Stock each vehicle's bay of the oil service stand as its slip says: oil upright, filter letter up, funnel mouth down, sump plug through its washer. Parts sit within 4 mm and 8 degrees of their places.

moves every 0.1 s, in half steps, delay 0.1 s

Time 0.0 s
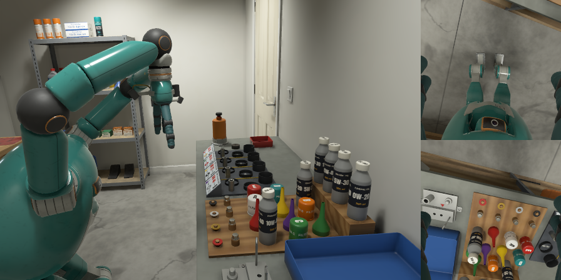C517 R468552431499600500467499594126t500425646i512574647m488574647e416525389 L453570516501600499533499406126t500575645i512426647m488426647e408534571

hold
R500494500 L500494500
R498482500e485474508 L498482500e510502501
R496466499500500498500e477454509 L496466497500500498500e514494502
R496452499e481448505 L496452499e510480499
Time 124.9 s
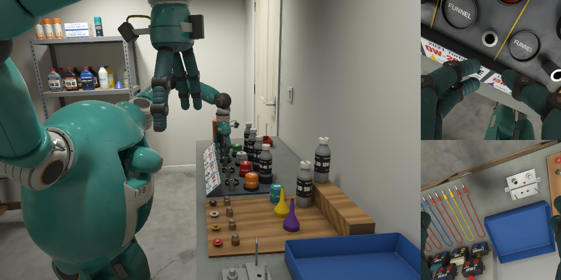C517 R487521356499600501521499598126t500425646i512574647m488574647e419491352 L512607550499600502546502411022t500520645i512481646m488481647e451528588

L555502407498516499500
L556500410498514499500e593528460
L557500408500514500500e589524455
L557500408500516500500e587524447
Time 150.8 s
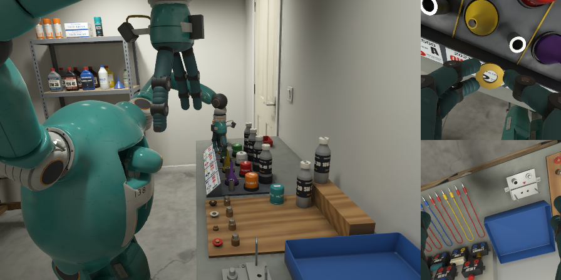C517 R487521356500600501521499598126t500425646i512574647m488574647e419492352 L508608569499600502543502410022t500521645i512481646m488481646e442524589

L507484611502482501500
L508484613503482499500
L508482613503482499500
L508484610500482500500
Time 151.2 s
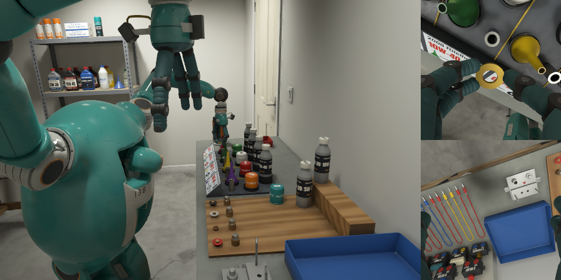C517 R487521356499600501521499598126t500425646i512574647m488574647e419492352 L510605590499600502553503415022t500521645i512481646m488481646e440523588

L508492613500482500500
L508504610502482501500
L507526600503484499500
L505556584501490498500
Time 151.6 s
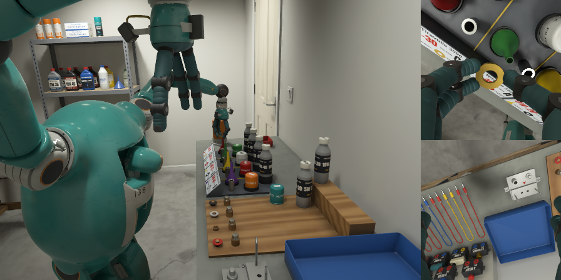C517 R487521356500600501521499598126t500425646i512574647m488574647e419492352 L511605614498600502564502423022t500521645i512481646m488481646e444526589

L503572562
L501568532
L501548510
L499522502
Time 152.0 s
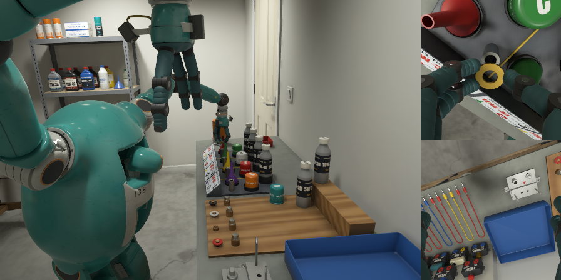C517 R487521356499600501521499598126t500425646i512574647m488574647e419492352 L512618625498600502566502425022t500521645i512481646m488481646e453532589

hold
hold
hold
L503510502
L505520503
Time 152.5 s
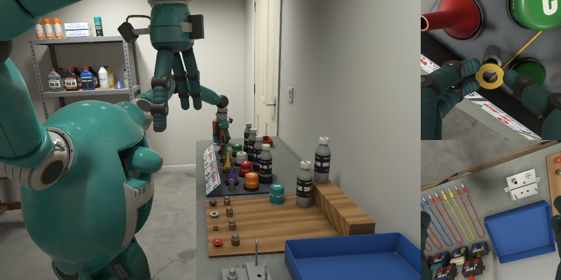C517 R487521356499600501521499598126t500425646i512574647m488574647e419492352 L512620625499600502566502425022t500521645i512481646m488481646e454533589

L502524501
L500522500
L501518498
L500514500
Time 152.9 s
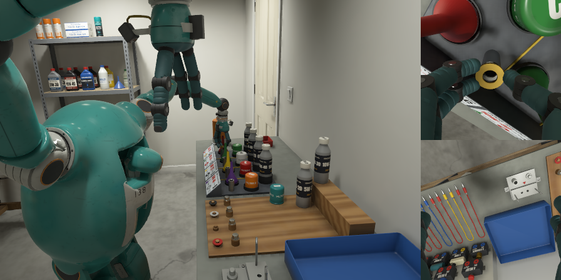C517 R487521356499600501521499598126t500425646i512574647m488574647e419492352 L513624625499600502566502425022t500521645i512481646m488481646e456535589

hold
hold
hold
Lt500497500i500502500m500502500
Lt500499500i500501500m500501500
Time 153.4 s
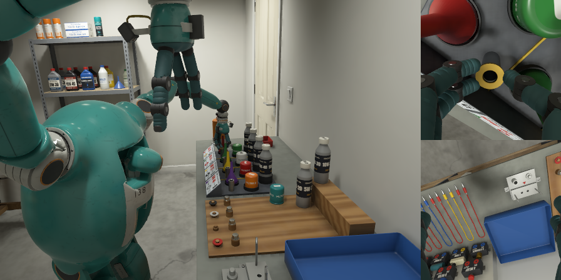C517 R487521356499600501521499598126t500425646i512574647m488574647e419492352 L513626625499600502566502425022t500521645i512481646m488481646e456536589

Lt500501500i500499500m500498500
Lt500503500i500497500m500497500
Lt500504500i500496500m500496500
Lt500504500i500496500m500496500
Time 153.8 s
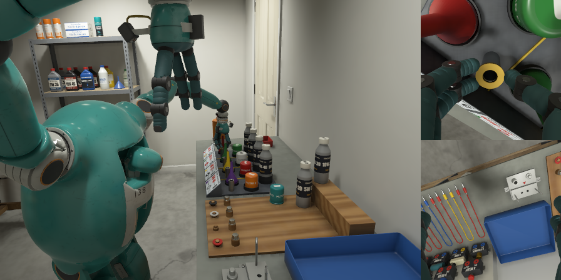C517 R487521356499600501521499598126t500425646i512574647m488574647e419492352 L513626625499600502566502425026t500523646i512480647m488479647e456536589

Li500496500m500496500
hold
hold
Li500499500
L500486500
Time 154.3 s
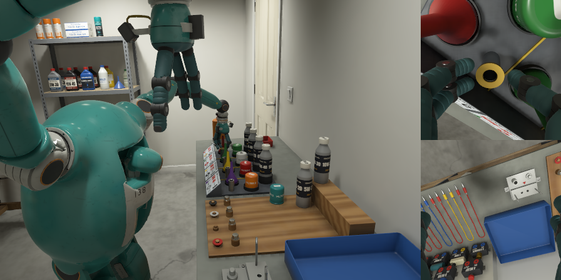C517 R487521356499600501521499598126t500425646i512574647m488574647e419492352 L513626625499600502566502425035t500527646i512475647m488474647e456536589

L501460498
L502432489
L500412474
L498412451
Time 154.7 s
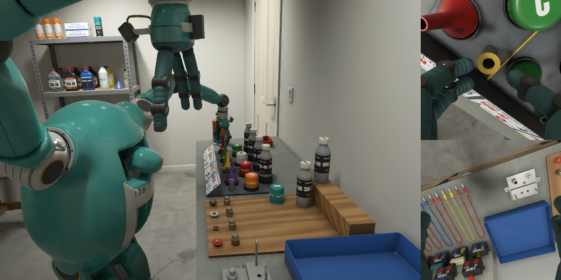C517 R487521356499600501521499598126t500425646i512574647m488574647e419492352 L513616624499600502566502425035t500527646i512474647m488474647e453533589

L496428428
L495454409e456480502
L495478397
L497496391
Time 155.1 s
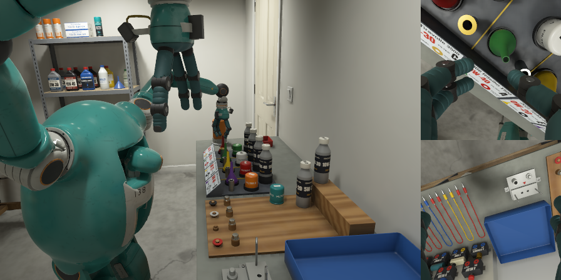C517 R487521356499600501521499598126t500425646i512574647m488574647e419491352 L512603607499600502566502425035t500527646i512474647m488474647e444525589

L492508390
L494514391
L496516392
L494516391
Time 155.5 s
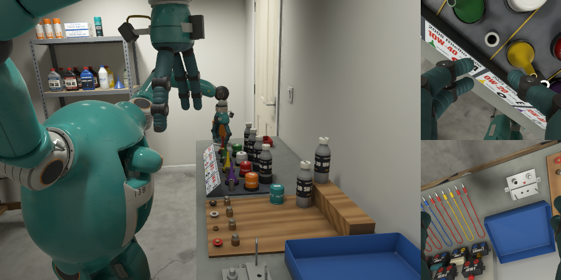C517 R487521356499600501521499598126t500425646i512574647m488574647e419491352 L510604584499600502566503425035t500527646i512474647m488474647e440524589

L494516391
L494516391
L494516391
L493514393
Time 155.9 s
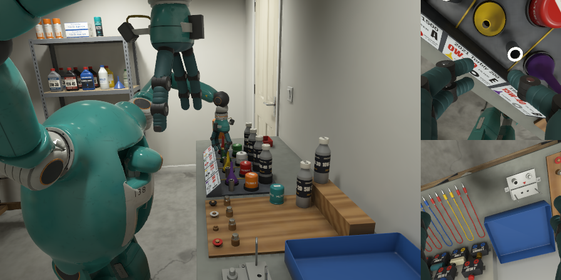C517 R487521356499600501521499598126t500425646i512574647m488574647e419491352 L509608557498600502566503425035t500527646i512474647m488474647e447526588

L494514391498500499500
L496516392
L496516392
L494516391e582530477
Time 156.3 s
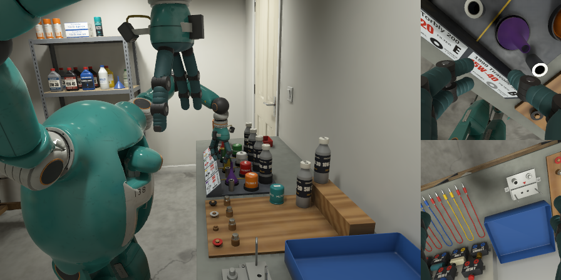C517 R487521356499600501521499598126t500425646i512574647m488574647e419491352 L508611537499600502566503425035t500527646i512474647m488474647e456530587

L494514391
L493514389
L492518390
L494516391
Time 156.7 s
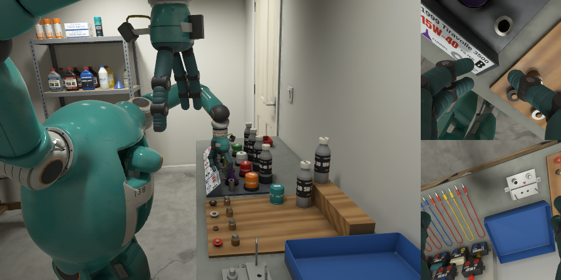C517 R487521356499600501521499598126t500425646i512574647m488574647e419491352 L506614514498600502566503425035t500527646i512474647m488474647e475537580

L494514391e586532429
L494514391e582530417
L494516391e575532410
L494516391e566530405
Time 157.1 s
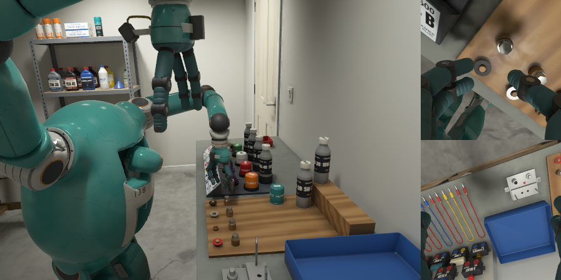C517 R487521356499600501521499598126t500425646i512574647m488574647e419492352 L505617491498600502566503425035t500527646i512474647m488474647e494545564

L492516390498500499500
L492516390
L493514393
L493516393
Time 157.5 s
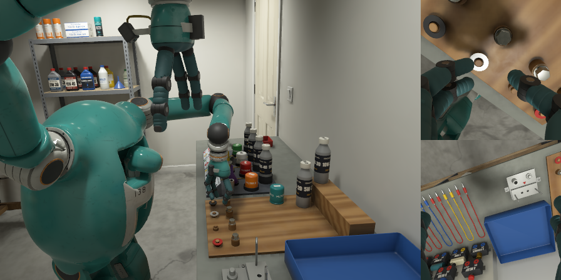C517 R487521356499600501521499598126t500425646i512574647m488574647e419491352 L504621467499600502566503425035t500527646i512474647m488474647e507552543

L491516392
L493520393
L494524396
L494530413
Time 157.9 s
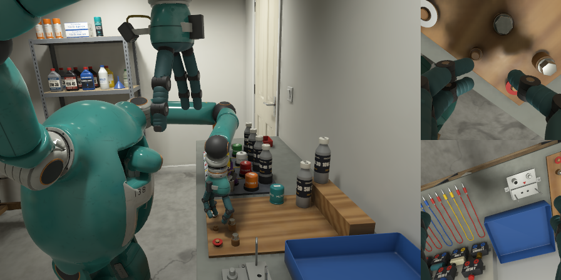C517 R487521356499600501521499598126t500425646i512574647m488574647e419491352 L502625444499600503566503425035t500527646i512474647m488474647e512557519

L495532437
L497528465
L500514486
hold
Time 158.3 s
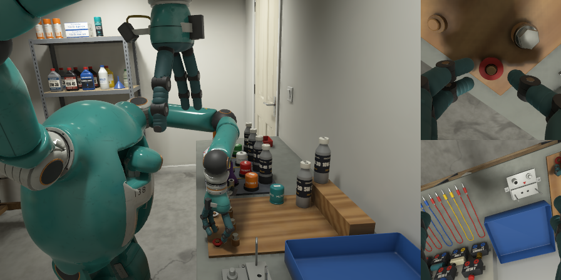C517 R487521356499600501521499598126t500425646i512574647m488574647e419491352 L501631433499600502566503425035t500527646i512474647m488474647e511562505

hold
hold
L498510499
L498522499
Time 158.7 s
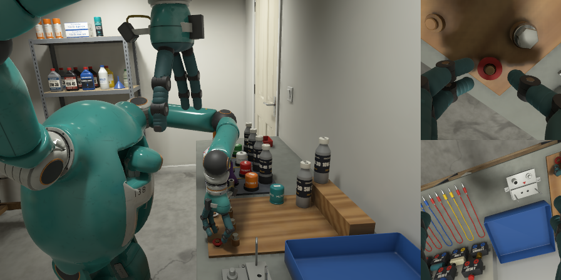C517 R487521356499600501521499598126t500425646i512574647m488574647e419491352 L502631432499600502566502425035t500527646i512474647m488474647e511562504

L498526499
L500522500
L499512502e500500500
Le502496501
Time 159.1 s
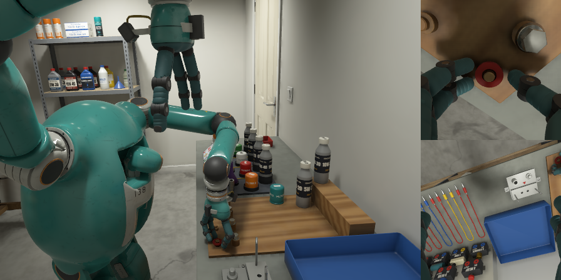C517 R487521356499600501521499598126t500425646i512574647m488574647e419491352 L501636432499600502566502425035t500527646i512474647m488474647e510565504

hold
L500500500
Lt500495500i500505500m500505500
hold
Lt500495500i500506500m500505500
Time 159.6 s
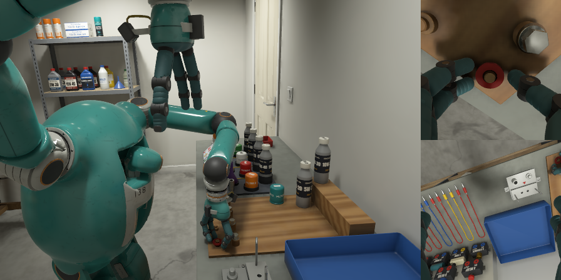C517 R487521356499600501521499598126t500425646i512574647m488574647e419491352 L501636432499600502566502425033t500526646i512475647m488475647e511564504

Lt500495500i500506500m500505500
Lt500495500i500506500m500505500
Lt500499499i500501499m500501499
Lt500495498i500503498m500503498
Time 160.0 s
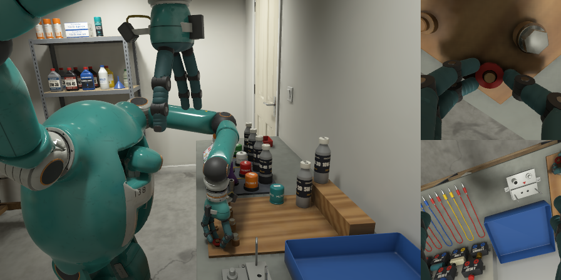C517 R487521356499600501521499598126t500425646i512574647m488574647e419491352 L501636432499600502566502425024t500521646i512481647m488480647e511564504

Lt500493497i500504498m500504498
L500498500
L502482501t500494498
L501466506
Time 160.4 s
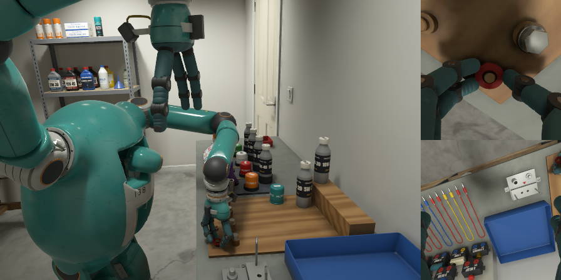C517 R487521356499600501521499598126t500425646i512574647m488574647e419492352 L501636432499600502566502425023t500520645i512481646m488480646e511564504

L504464531
L504472560
L506478587
L505480603
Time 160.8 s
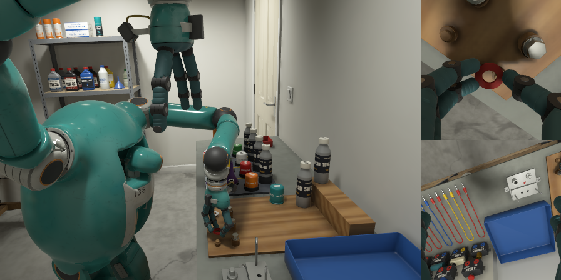C517 R487521356499600501521499598126t500425646i512574647m488574647e419491352 L502629439499600502566502425023t500520645i512481646m488480646e512560511

L504484608
L503486609
L503486609
L503486609e462468606
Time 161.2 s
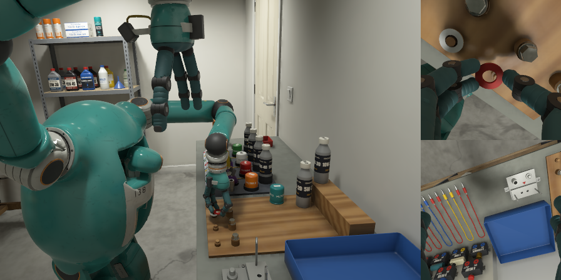C517 R487521356499600501521499598126t500425646i512574647m488574647e419492352 L503625461499600501566502425023t500520645i512481646m488480646e509556534

L503488609
L502488611
L500488610
L500486610502502501500
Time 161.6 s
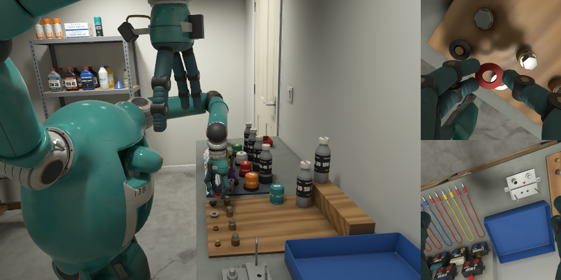C517 R487521356499600501521499598126t500425646i512574647m488574647e419491352 L503622485499600502566502425023t500520645i512481646m488480646e499550557

L500486610
L501488608
L502488611
L502486611
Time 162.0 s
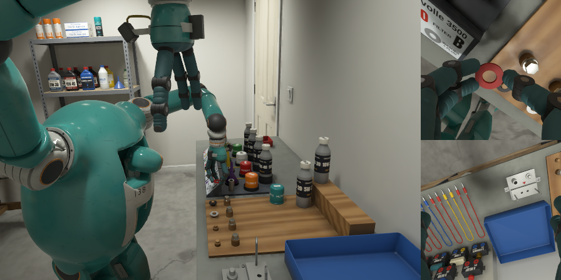C517 R487521356499600501521499598126t500425646i512574647m488574647e419491352 L503620508499600502566502424023t500520645i512481646m488480646e482542576

L502486611
L501488608
L502488611
L502486611502502501500
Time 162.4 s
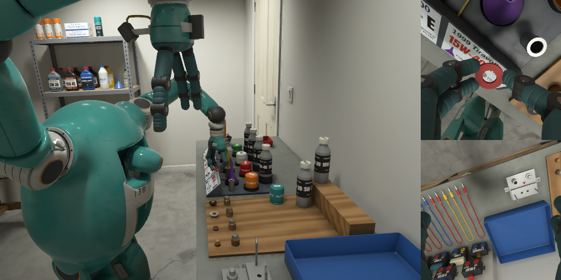C517 R487521356499600501521499598126t500425646i512574647m488574647e419491352 L503617532499600502566502425023t500520645i512481646m488480646e461533586

L503486609
L506488609
L506488609e450484503
L508488610
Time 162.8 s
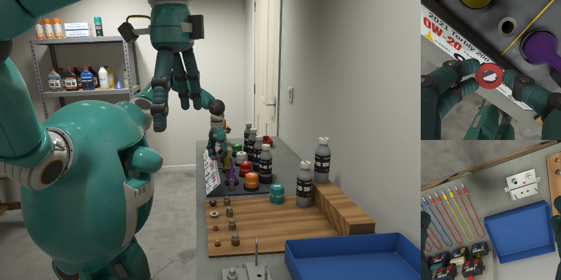C517 R487521356499600501521499598126t500425646i512574647m488574647e419491352 L504614555499600502565502424023t500520645i512481646m488480646e446526588

L511490607
L516494608
L527506601
L536518588
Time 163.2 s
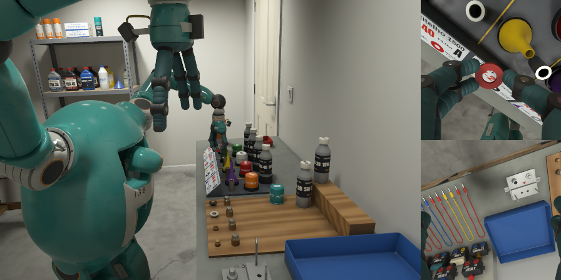C517 R487521356500600501521499598126t500425646i512574647m488574647e419492352 L507612579499600502565502424023t500520645i512481646m488480646e440524588

L535534553
L527542517
L514530500
hold
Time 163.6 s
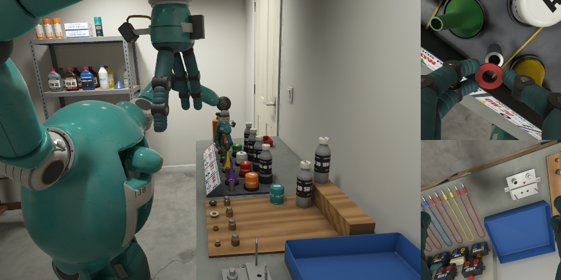C517 R487521356499600501521499598126t500425646i512574647m488574647e419492352 L514618591499600502565502424023t500520645i512481646m488480646e447528589

L501500498500500500500
hold
hold
L501510498501500498500
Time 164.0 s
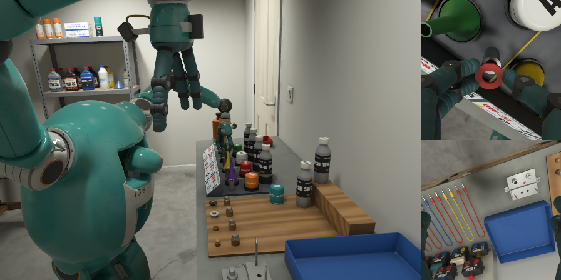C517 R487521356500600501521499598126t500425646i512574647m488574647e419492352 L514619591499600502565502424023t500520645i512481646m488480646e449528589

L501520498502500497500
L501526498
L500524500
L500520500
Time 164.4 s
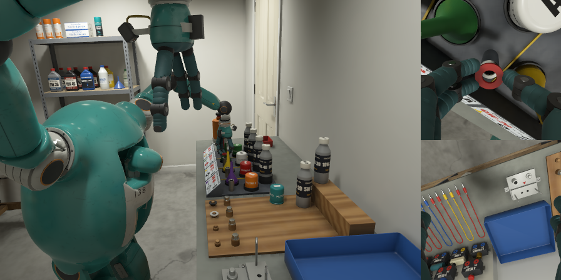C517 R487521356499600501521499598126t500425646i512574647m488574647e419492352 L515624590500600503565502424023t500520645i512481646m488480646e450529589

L500514500
hold
L500502500
hold
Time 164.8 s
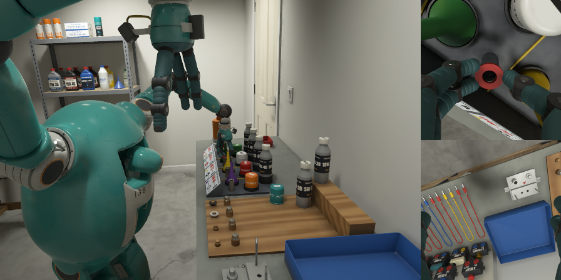C517 R487521356499600501521499598126t500425646i512574647m488574647e419492352 L515626590500600503565502424023t500520645i512481646m488480646e451530589

hold
Lt500497499i500502499m500502499
Lt500499500i500501500m500501500
Lt500502500i500499500m500499500
Lt500503500i500497500m500497500
Lt500504500i500496500m500496500
Lt500504500i500496500m500496500
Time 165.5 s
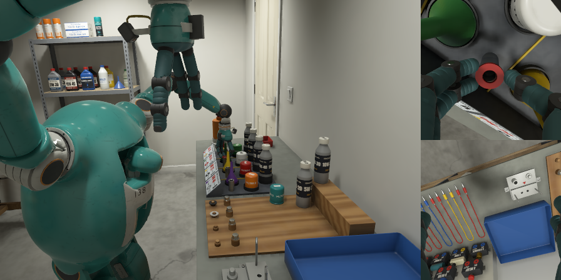C517 R487521356499600501521499598126t500425646i512574647m488574647e419492352 L515626590500600503565502424026t500523645i512479647m488479646e451530589

Li500496500
Lm500498500
L500484500t500501500
L500458500
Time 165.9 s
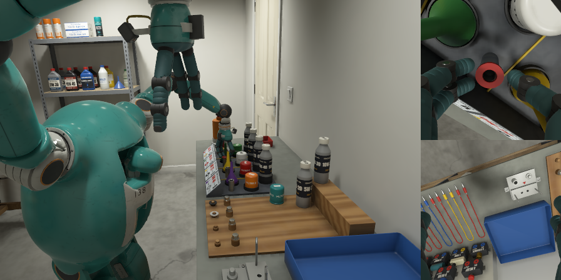C517 R487521356499600501521499598126t500425646i512574647m488574647e419492352 L515626590500600503565502424034t500526645i512475647m488475646e451530589

L499430490
L497412472
L491420447502502501500
L486452419502508501500
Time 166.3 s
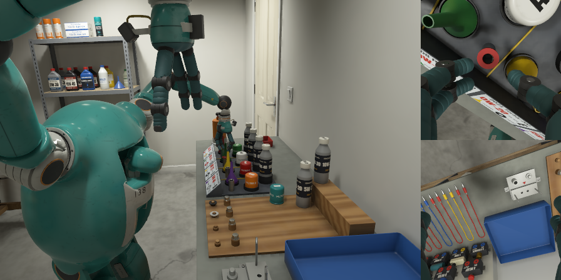C517 R487521356499600501521499598126t500425646i512574647m488574647e419492352 L514613588500600503565502424035t500527646i512474647m488474646e445526588

L484484399499510502500
L484504392497512501500
L484516392497512501500
L482520391499512502500
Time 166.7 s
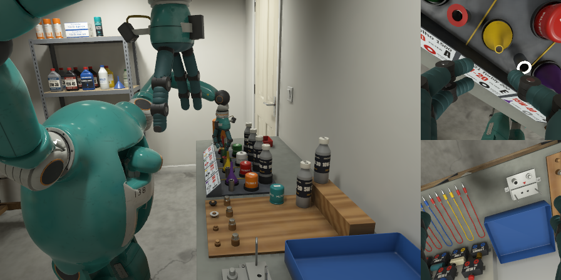C517 R487521356499600501521499598126t500425646i512574647m488574647e419492352 L511607568500600503560503420035t500527646i512474647m488474646e444524588

L481520390499512502500
L481520390498512499500
L482520391498512499500
L482518391499512502500e572532485
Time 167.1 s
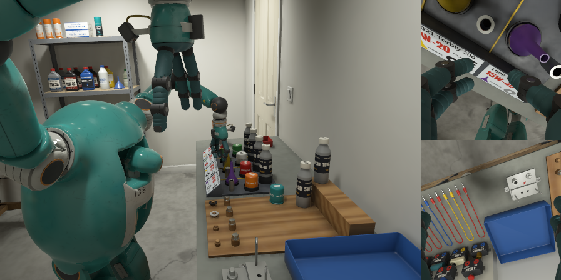C517 R487521356499600501521499598126t500425646i512574647m488574647e419492352 L507611545500600503552503415035t500527646i512474647m488474646e453528588

L483518389499512502500e583534475
L483518389497512501500e588534464
L480524392499512502500e591538459
L481522393497512501500e591542447
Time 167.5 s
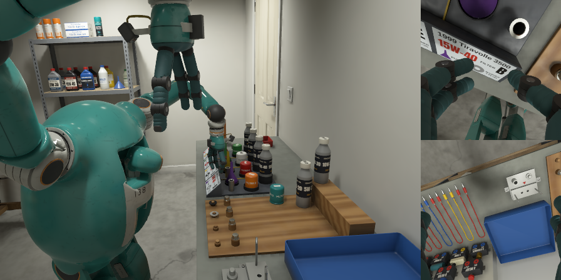C517 R487521356499600501521499598126t500425646i512574647m488574647e419492352 L503615521499600503544503410035t500527646i512474647m488474646e470536583

L482532395497510501500e592548435
L483542401500508500500e587552428
L486550419500506500500
L491552451
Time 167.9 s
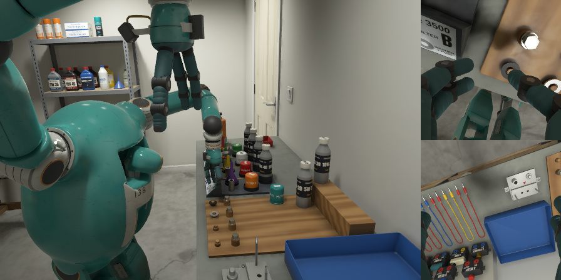C517 R487521356499600501521499598126t500425646i512574647m488574647e419492352 L499622499499600503537503407035t500527646i512474647m488474646e490546569

L494544477
L498520492
L500504500
hold
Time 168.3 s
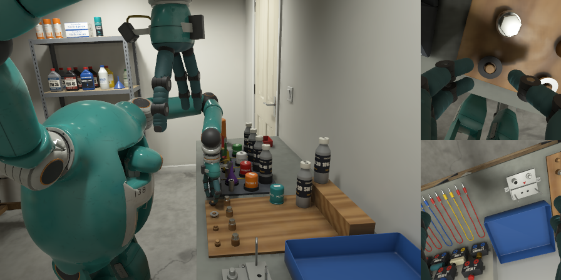C517 R487521356499600501521499598126t500425646i512574647m488574647e419491352 L498630492499600503536503407035t500527646i512474647m488474646e496553562

hold
L500512500
L500524500
L499528502
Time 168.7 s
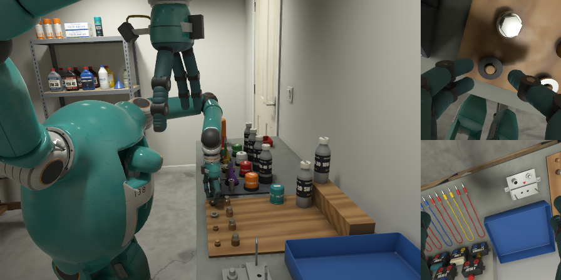C517 R487521356500600501521499598126t500425646i512574647m488574647e419491352 L498631492499600502536502407035t500527646i512474647m488474646e495554563

L499524502
L498514499
hold
hold
